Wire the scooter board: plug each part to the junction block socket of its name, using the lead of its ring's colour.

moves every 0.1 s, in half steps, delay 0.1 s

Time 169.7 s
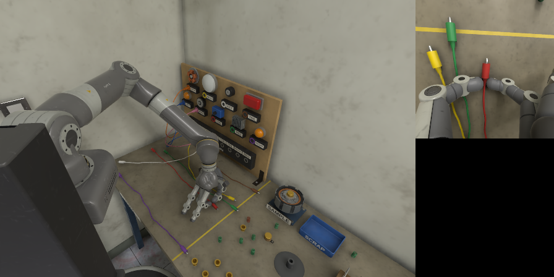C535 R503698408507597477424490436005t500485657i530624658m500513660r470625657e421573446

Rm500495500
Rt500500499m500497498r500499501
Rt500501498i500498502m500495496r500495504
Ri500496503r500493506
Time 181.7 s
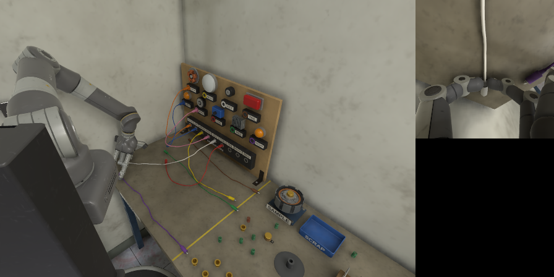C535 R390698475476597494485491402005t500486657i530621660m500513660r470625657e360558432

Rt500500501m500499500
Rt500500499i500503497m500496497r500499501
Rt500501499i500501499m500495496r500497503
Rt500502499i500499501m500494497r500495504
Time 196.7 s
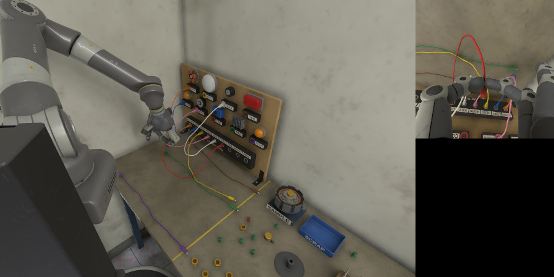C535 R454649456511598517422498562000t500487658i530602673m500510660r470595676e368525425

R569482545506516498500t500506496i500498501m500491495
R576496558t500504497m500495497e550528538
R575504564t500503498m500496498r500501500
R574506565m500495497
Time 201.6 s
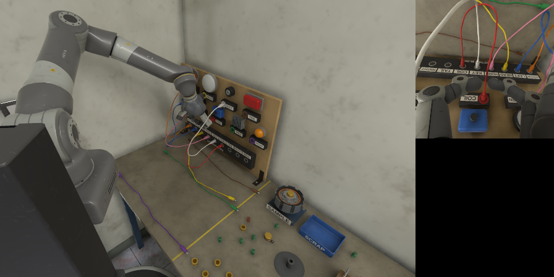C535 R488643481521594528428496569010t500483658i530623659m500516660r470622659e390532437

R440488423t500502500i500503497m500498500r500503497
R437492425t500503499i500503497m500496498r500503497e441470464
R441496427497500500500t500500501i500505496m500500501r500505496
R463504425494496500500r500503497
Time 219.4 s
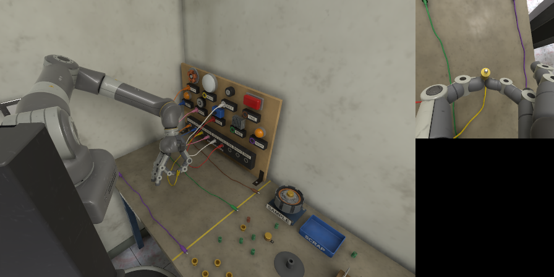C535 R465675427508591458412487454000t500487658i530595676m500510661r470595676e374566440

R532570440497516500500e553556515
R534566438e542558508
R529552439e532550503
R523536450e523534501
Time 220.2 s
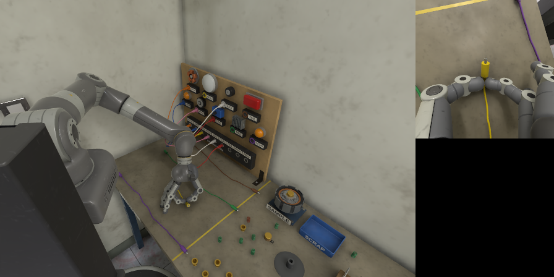C535 R475696408502590456407486467000t500487658i530594676m500510661r470596676e390582444

Rt500506496m500490494
R500506500502500496500t500507496m500488493
R500510500502500493500t500506497m500491495r500499501
R500508500502500493500t500502499m500497498r500499501
Rt500499500m500501500r500498501
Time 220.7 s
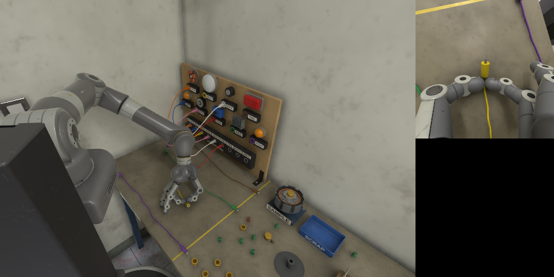C535 R475696408503590457407487466000t500487658i530594676m500510661r470598675e389583444

Rt500497500m500502500
Rt500496500m500504500
Rt500495500m500505500
Rt500493500i500514493m500509500r500507496
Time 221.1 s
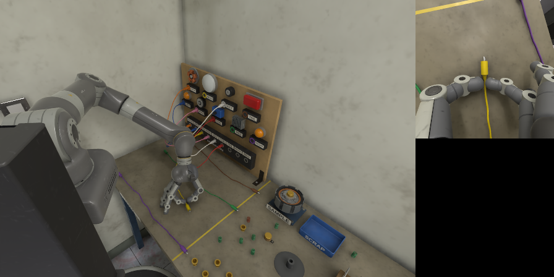C535 R476696408503590457407487466005t500484658i530594676m500512661r470599674e389583444

Rt500494500i500517491r500516491
Ri500517491r500518489
Ri500516489r500521486
Ri500514489r500515488
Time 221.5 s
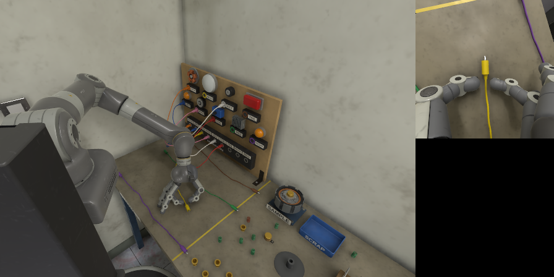C535 R475697408504590457407488466018t500479658i530609669m500520661r470611667e388583444

Ri500511491m500500499r500509493
R500498500i500507494r500503498
R497492505
R495482512
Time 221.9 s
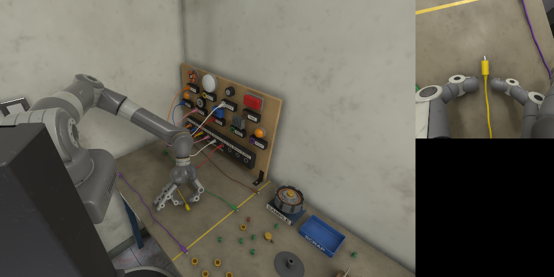C535 R475697408505590457406490466019t500478658i530623658m500520660r470626656e387583443

R495478515
R495480512
R498488507
hold
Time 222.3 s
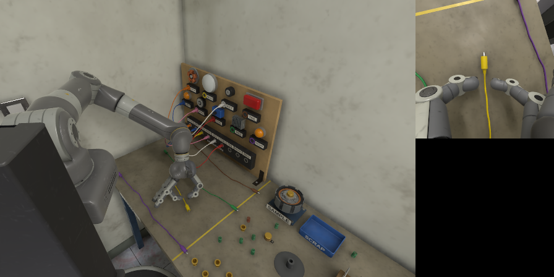C535 R474693411506590457406490466019t500478658i530624657m500520660r470624657e385580443

hold
hold
Rt500505500m500495500
hold
Rt500505500
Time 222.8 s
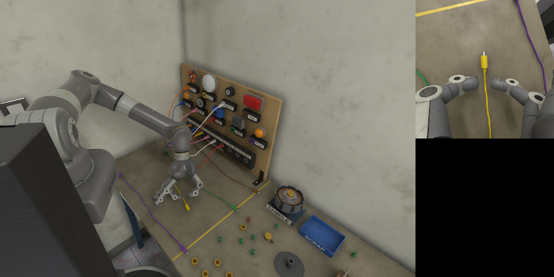C535 R474692411506590457406490466018t500478658i530624657m500520660r470624657e385580443

Rt500501500m500499500
Rt500501499i500499501m500497499r500499500
Rt500502500i500501500m500498500r500500499
Rt500501499i500500501m500497499r500500499
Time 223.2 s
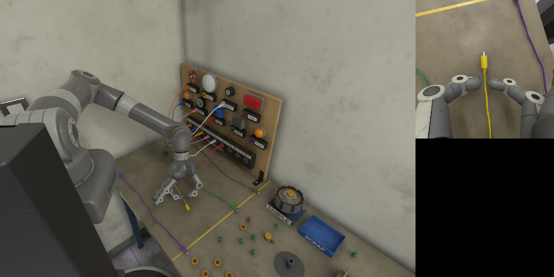C535 R474692411506590457406490466009t500482658i530624657m500515660r470622659e385580443

Rt500504498i500494505m500493497r500499500
Rt500501500i500499500m500499500r500505496
Rt500503498i500498501m500496498r500503497
R500502497505498503500t500500501i500507494m500503502r500507493
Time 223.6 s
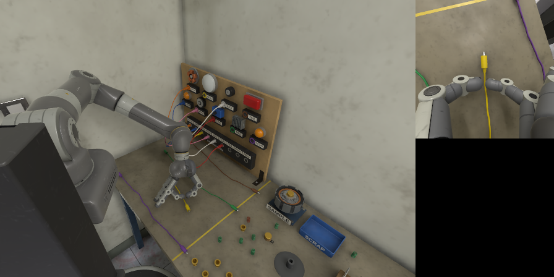C535 R474692411506590457406490466003t500485657i530618663m500510658r470617663e385580443

R501506492515494508500i500507494r500505496
R502508487522494510500r500506495
R502508487525492510500r500503497
R502510490521494508500r500504496
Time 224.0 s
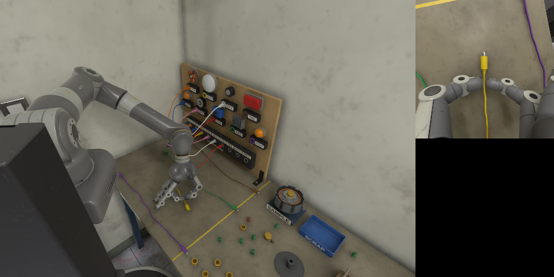C535 R474693409502594466408489462005t500485658i530624658m500513660r470621661e389576445

R502518493511498504500
R502520496
R502516493
R503512492
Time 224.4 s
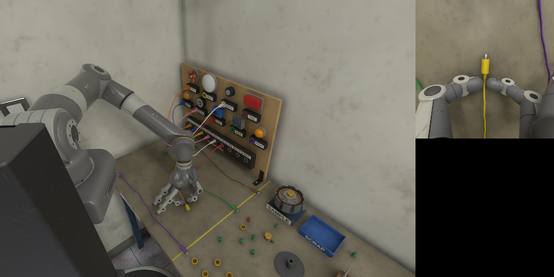C535 R475697408500597475410489459005t500485658i530625657m500513660r470624657e395576446

R505508490
R505504490
Rt500498501
Rt500498502
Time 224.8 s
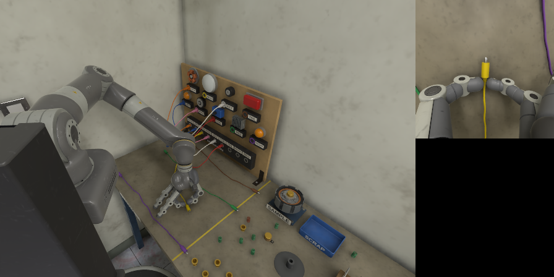C535 R476698406500597476410489458004t500486657i530625657m500513660r470625657e396577446

hold
Rt500503502m500495501
Rm500495500
Rt500503501m500499500
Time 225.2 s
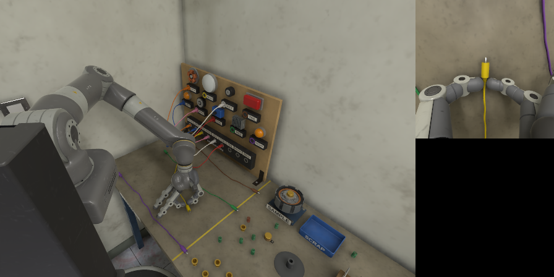C535 R476698406500597476410490458004t500486657i530625657m500513660r470625657e397577446

Rt500500499i500499501m500497497r500499501
Rt500502499i500497503m500494496r500495505
Ri500495504r500494506
Ri500495504r500493506
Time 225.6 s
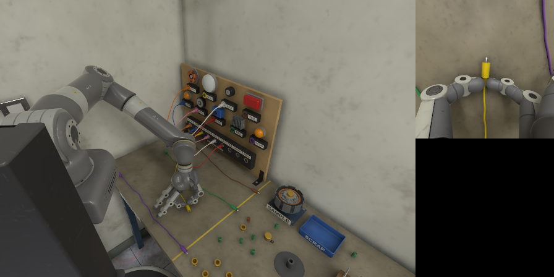C535 R476698406500597476410490459001t500487657i530624658m500512660r470624658e397577446

Ri500496503r500497503
Ri500495504r500498501
Ri500494504r500498501
Rr500499500
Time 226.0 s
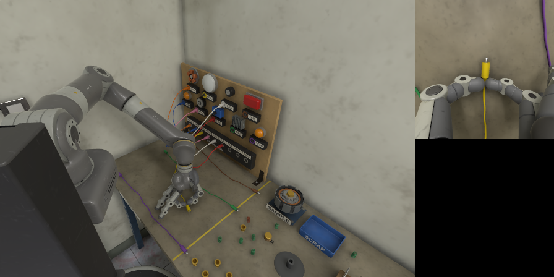C535 R476698406500597476410490459000t500487657i530617663m500511660r470617664e397577446

R496494498e489500499
R489476499e480486499
R481454503i500499501r500505496e472464498
R471432510500496500500i500497502r500504497
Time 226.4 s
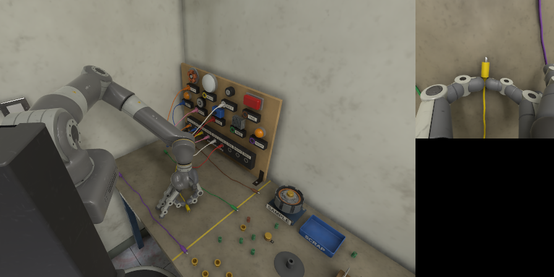C535 R474695406500597476410489459000t500487658i530613666m500510660r470612667e393573445

R465420518500490500500i500494504m500495498r500503498
R460416530500482500500t500503498i500492505m500494497r500501499e420438480
R461424537499472499500t500504498i500492505r500499500e415454471
R467438538499466499500i500493504m500493496r500498501e418466468
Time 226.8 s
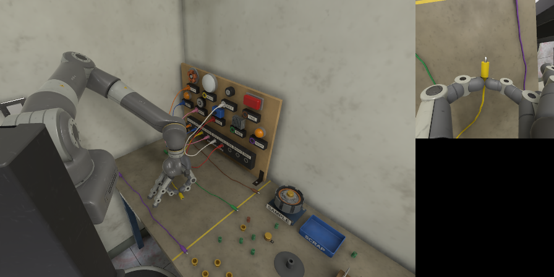C535 R467679410502597476413490452000t500487658i530608669m500510660r470613667e382563443

R472450535499464499500m500492496r500495503
R477456534500462497500t500505497m500491495r500493504
R478462533500462497500t500506497i500498501m500491495r500493504
R477464534499462496500i500498501m500490494r500494504
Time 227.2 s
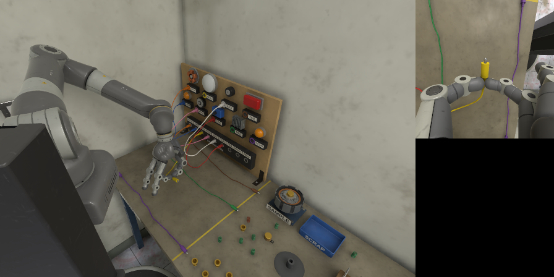C535 R461667418510597478429492430000t500487658i530602673m500510660r470609669e365556435

R478464535499464496500t500507496i500497502m500489494r500493504
R478464538500464497500i500496502r500494503
R476464540500464497500e448492463
R476464540500462497500i500496502r500497501e454494463
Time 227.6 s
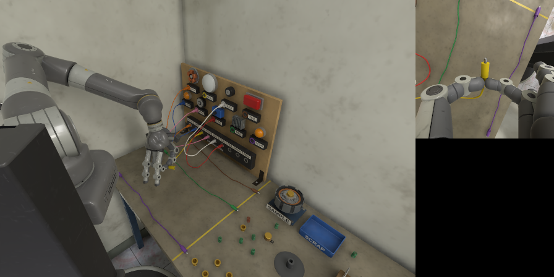C535 R456659426519597482452493413000t500487658i530599674m500510660r470600674e353552427

R476462542500462497500r500496502e457490463
R477462544500464497500e464490465
R479462545502464496500
R479460548502464496500
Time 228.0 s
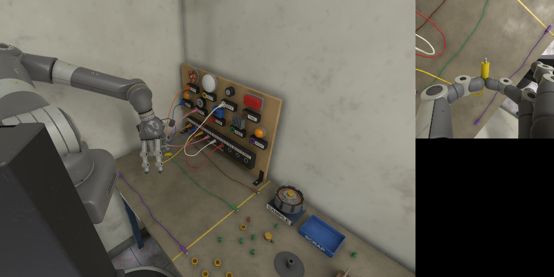C535 R450650437526596489482494402000t500487658i530595676m500510660r470596676e342550417

R481458551500462497500
R485458553500462497500
R491458553503464497500
R495456552503464497500e492492488
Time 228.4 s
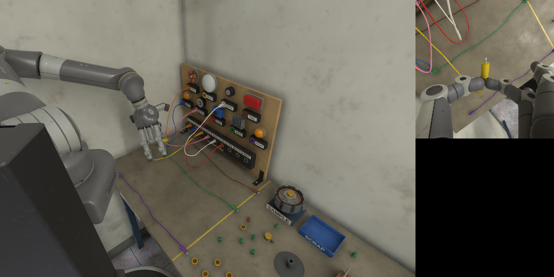C535 R447641447530595497508494400000t500487658i530595676m500510660r470595676e338547412

R500456554501464499500
R507458556501464499500
R514460555501462499500
R518464551503462497500
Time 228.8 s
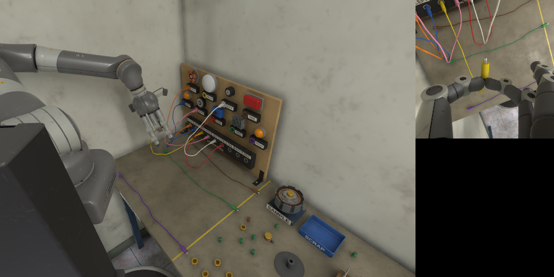C535 R446632459531595507535495406000t500487658i530595676m500510660r470595676e339544412

R526462557503464497500
R537462563501466499500
R552466571503472500500e557486546
R566476575503484500500
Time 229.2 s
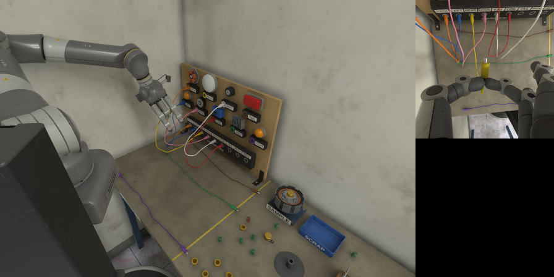C535 R452623472529594516560495420000t500487658i530595676m500510660r470595676e346540417

R569490569501492501500
R567500561
R563506556501500499500
R560508553
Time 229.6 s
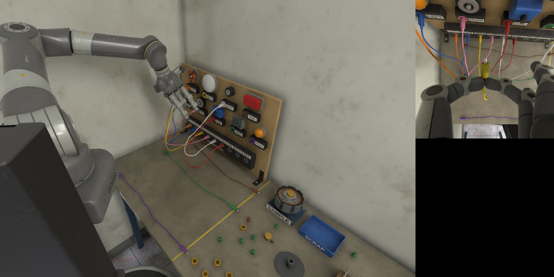C535 R468620489527594519567496425000t500487658i530595676m500510660r470595676e365540431

R555510547
R547508541
R536506532e538518519
R524504521
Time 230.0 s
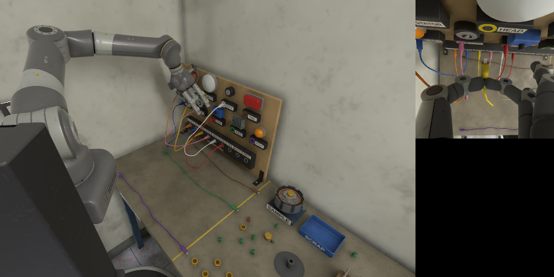C535 R479622499527594519567496425000t500487658i530595676m500510660r470595676e375543437

R515502514t500506497i500499500m500490495r500499500
Rt500504498m500494497
R501500499t500503498i500500499m500495497r500500499
Ri500502499r500502499
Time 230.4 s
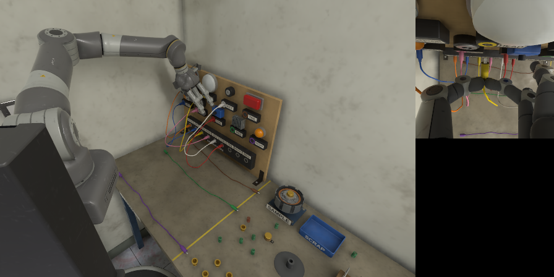C535 R483622502528594519566496425000t500487658i530594677m500510660r470594677e379545439

Ri500503499r500503499
hold
R505498503
R515498511503500500500
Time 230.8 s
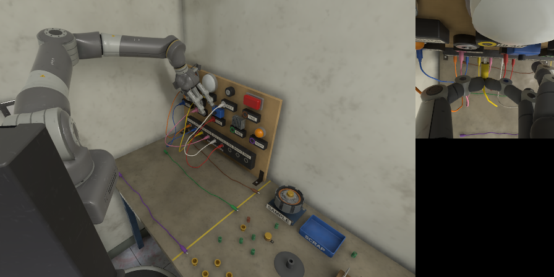C535 R483622502528594520566496425000t500487658i530597675m500510660r470597675e379545438

R519500515
R516500512
R511500509
R505500506
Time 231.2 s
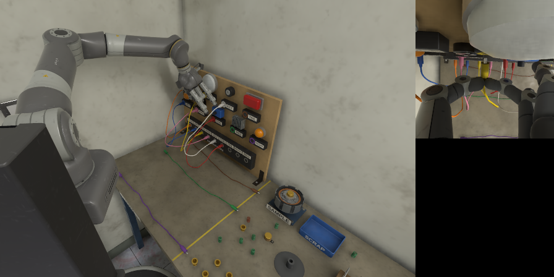C535 R486622505528594520566497425000t500487658i530597675m500510660r470597675e384545440

R504500504
hold
R501498501
R501494501
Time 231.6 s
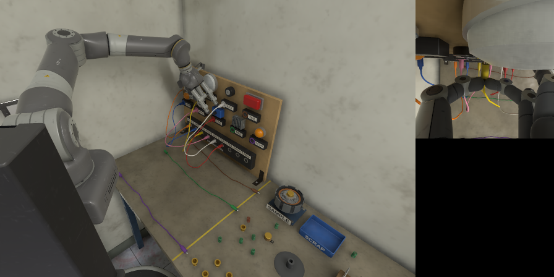C535 R487622506528594521566497425000t500487658i530597675m500510660r470597675e384545440

R501490501
R501488501t500504498m500493497
R501488501i500499500m500492496r500499500
R501486501t500505497m500491495
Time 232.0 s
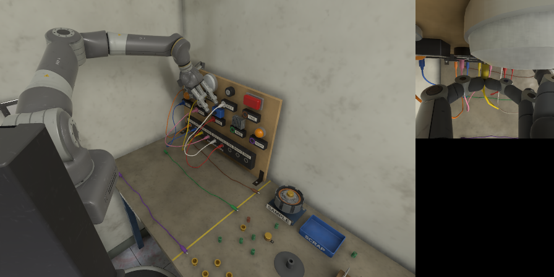C535 R487621506527594521566497425000t500487658i530597675m500510660r470597675e384545440

R505488503t500506496i500498501m500490494r500498501
R510494505t500507496m500489493
R512498508m500488493
R515498508
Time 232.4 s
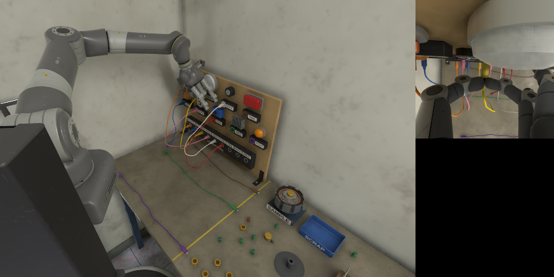C535 R487619506527594520567497425000t500487658i530595676m500510661r470595676e386544440

R516498510
R518498511
R522498513
R521500511
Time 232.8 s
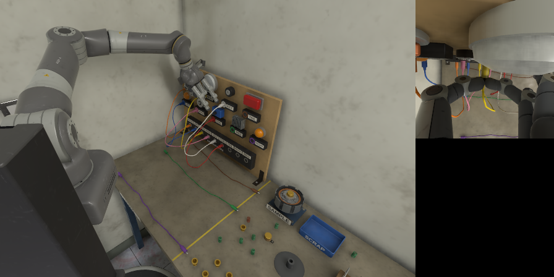C535 R488619507527594521567497426000t500487658i530595676m500510661r470595676e387544440

R521500511
hold
R521500511
hold
hold
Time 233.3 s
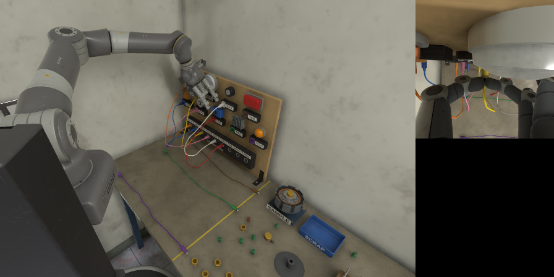C535 R488619507527594520567497426000t500487657i530595676m500510661r470595676e388544441

R512500505t500506497i500503499m500489493r500503499
R504500499t500502498i500514492m500496496r500514492
R492496488t500497500i500517491m500503499r500520488
R474492477t500495500i500526483m500505499r500526482
R448488468t500495500i500518488m500506500r500519487
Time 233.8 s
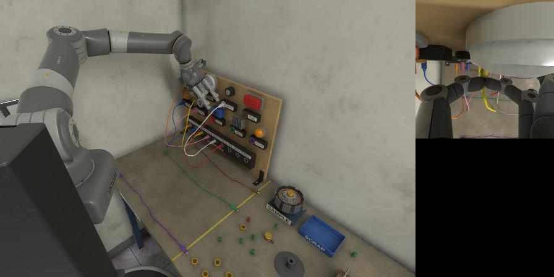C535 R488618507528594521566497425001t500486658i530605671m500510660r470605671e385543440

R430482466e428488473
R421482465t500499500i500505495r500504496
R420486464t500501500r500501499
R419488460t500503499i500501499m500497499r500499501
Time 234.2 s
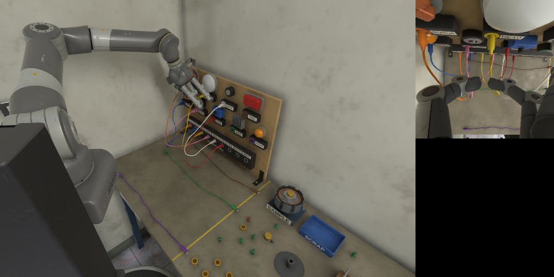C535 R474615499528594521566497425011t500482658i530622659m500516660r470624658e371540434

R426490453t500502500i500501499m500497500r500501499
R456500438t500502499i500499501m500497499r500499501
R491514423t500504498i500495505m500494497r500494505e465498475
R525530419499502501500t500501500i500501500m500499500r500501500
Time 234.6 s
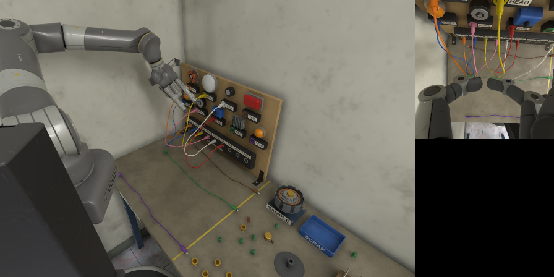C535 R459613488528594521566497425006t500484657i530624657m500514659r470624657e356536424

R549544425497504500500t500503499i500496503m500495498r500496503
R561548430499508499500t500499502i500502498m500503503r500504497
R565550435500512497500i500503497
R566550439500514497500i500503497m500503502
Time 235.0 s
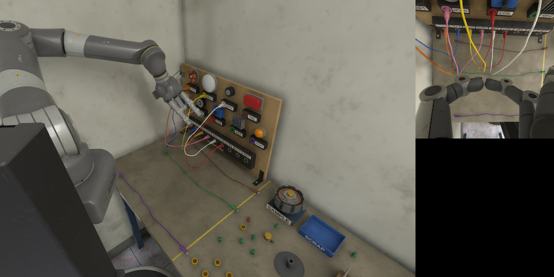C535 R468622471529594520564497423001t500486657i530619662m500510658r470621660e357538425

R566550442500516497500i500505496e539534535
R567550443499516496500t500499500i500505496
R567550443499516496500i500505496
R567550443500516497500i500504496
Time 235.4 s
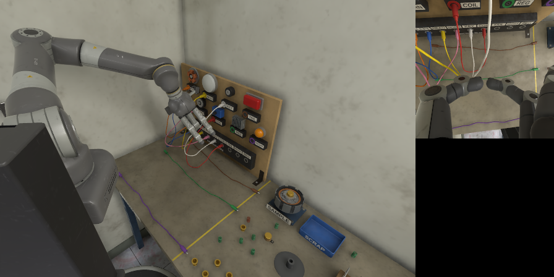C535 R484633458533593517555495416005t500485658i530621660m500513660r470624658e366545433

R569550442500516497500
R569550442499516496500
R566550445499516496500i500504496e556546528
R567550446499516496500e562550525
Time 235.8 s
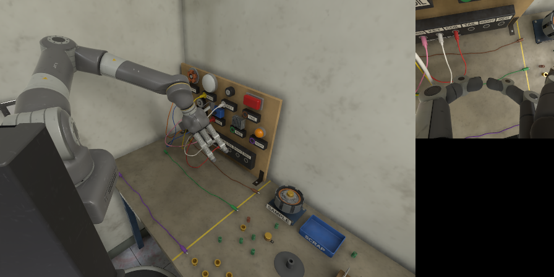C535 R501646444537592511543494410005t500484658i530621660m500513660r470624658e383554442

R570552446499516496500
R570554449499516496500
R571554451499516496500
R569556455499516496500i500504496
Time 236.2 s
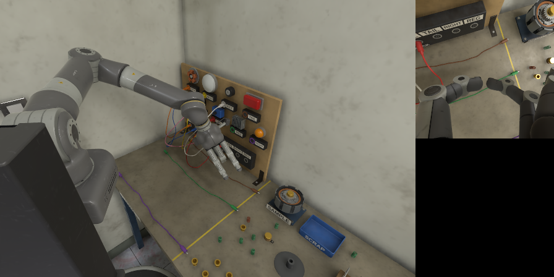C535 R515656433540591506532492406005t500484658i530622659m500513660r470624658e395562445

R572558460499516496500
R573560468499516496500
R575562476500514497500t500496500m500504500e571556496
R574566488499510499500t500488500m500513500e571562490
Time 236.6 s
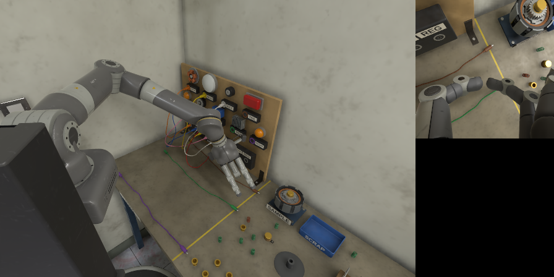C535 R531670424543591500520491403005t500484658i530622659m500513660r470624658e412573447

R572568500499508499500t500485500m500515500
R566564514500504497500
R554556522500502497500
R538540522
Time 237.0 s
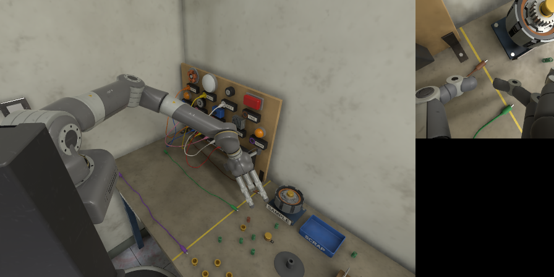C535 R547685424543590497514490401031t500472658i530622659m500526660r470624658e428585444

R526526520
R512512513
hold
hold
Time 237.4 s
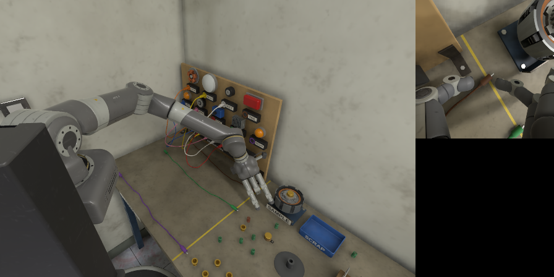C535 R553691428543590496514490401036t500469658i530622659m500528660r470624658e433590442

R500498500
hold
hold
R499514493500504500500
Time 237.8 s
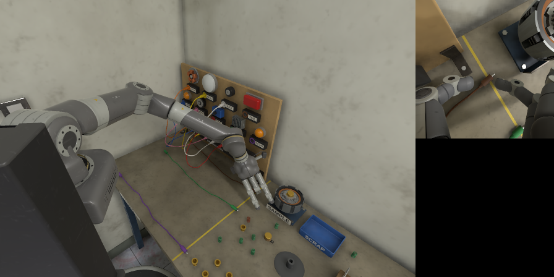C535 R553691428544590497514490401036t500469658i530622659m500528660r470624658e433590442

R499528487500506500500
R499530490500504500500
R499526496
R500516500
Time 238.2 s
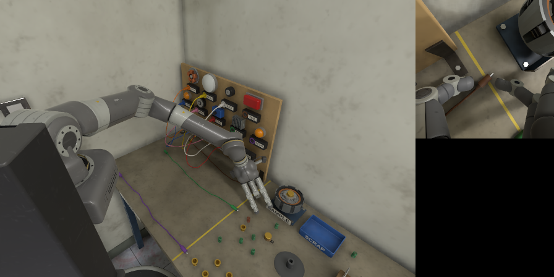C535 R553696426543590495511490401036t500469658i530622659m500528660r470624658e434593441

hold
hold
Rt500505501i500503497m500496500
Rt500513501m500488500
R499502499m500488500
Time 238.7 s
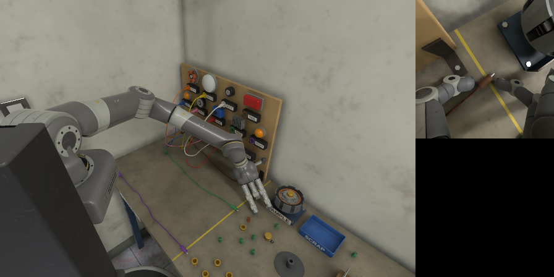C535 R553697426543590496511490401035t500470657i530622659m500528660r470624658e434593441

Rt500510500i500503497m500489500
Rt500496500m500499499
Rt500496499i500502498m500497497r500499501
Rt500498498i500498501m500494496r500495504
